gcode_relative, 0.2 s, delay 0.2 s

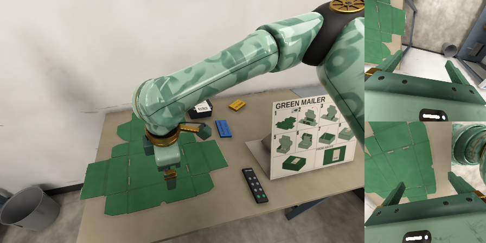R 365 -33 212, 6 0 -100, -100 0 -6, 110. L 539 432 353, 0 0 -100, 0 100 0, 110. Base. Camera 143 -20 568, 71 -17 -68, -24 -97 0

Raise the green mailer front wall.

T1 G91 G1 X-15.2 Y-5.6 Z-34.3 A6.9 B0.5 C-3.8 S89.0
T2 G91 G1 X0.3 Y-37.8 Z-24.3 A4.0 B-5.9 C-4.9 S99.0
